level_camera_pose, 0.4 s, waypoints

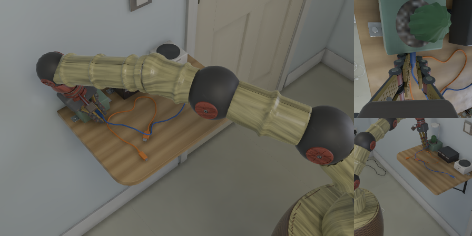R -225 893 759, 23 93 28, 69 -36 63, 11. Camera 932, 1 77 64, 100 -2 0
R444723440523593528569464563011

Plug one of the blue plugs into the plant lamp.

R444723440523593528569464563024
